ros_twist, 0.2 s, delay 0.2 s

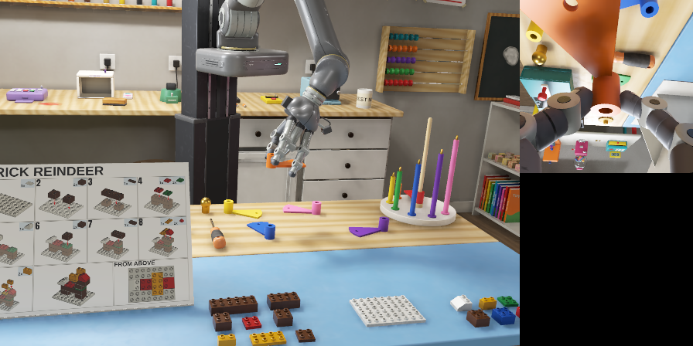R 512 -249 934, -24 -49 -84, 89 -45 0, 20, tips 0 -23 175, 30 95 176, 0 20 177, -30 99 175. Base. Camera 1512 -1260 1311, -69 66 -29, 68 73 5

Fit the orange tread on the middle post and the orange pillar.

twist: {linear: {x: 0.122, y: 0.213, z: 0.082}, angular: {x: 0.00, y: -0.02, z: 0.53}}
gripper: {position: 0.005}
thumb: {thumb_x: 0.000, thumb_y: 0.000, thumb_z: 0.000}
index: {index_x: 0.000, index_y: 0.000, index_z: 0.000}
middle: {middle_x: 0.000, middle_y: 0.000, middle_z: 0.000}
ring: {ring_x: 0.000, ring_y: 0.000, ring_z: 0.000}
cmd_vel: {linear: {x: 0.000, y: 0.000}, angular: {z: 0.00}}
